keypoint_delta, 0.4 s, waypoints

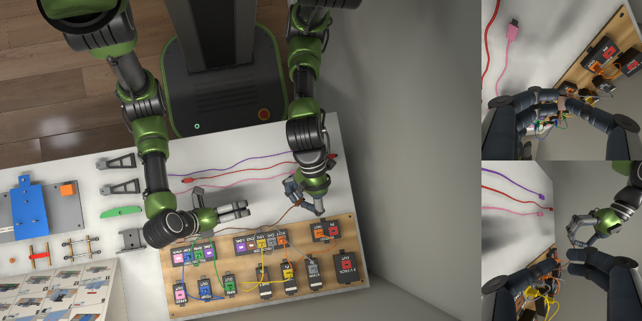R 22 1286 -23, 94 25 24, 23 -97 11, 13, tips 0 -16 129, 12 15 130, -12 15 131. L 155 1296 -10, -17 87 -47, 63 -27 -73, 8, tips 0 13 128, 12 -12 130, -12 -12 130. Base. Camera 1401, 0 100 8, 100 0 0

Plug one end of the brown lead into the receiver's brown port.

R551476485499504500501496501t500500500i500500500m500500500 L457501511494468464498466447t500494496i500505497m500505497 B500500500
